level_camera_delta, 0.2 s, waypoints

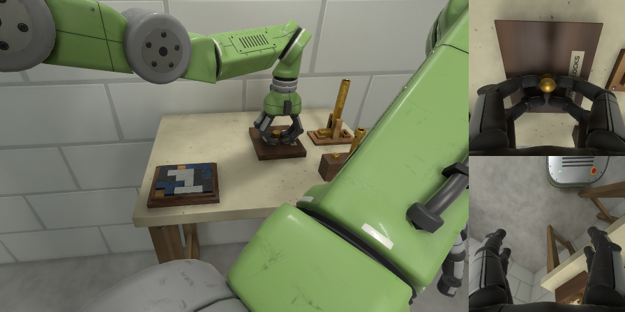R 196 277 203, 0 100 0, -76 0 65, 126, tips 18 -74 147, 18 74 147, -18 74 147, -18 -74 147. L 120 364 582, 0 100 0, 99 0 13, 21, tips 18 19 131, 18 -18 131, -18 -9 131, -18 10 131. Base. Camera 383, 0 58 81, 100 0 0

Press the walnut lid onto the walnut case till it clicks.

R500500500 L500500500500500500499t500500500i500500500m500505500r500495500 B500500500
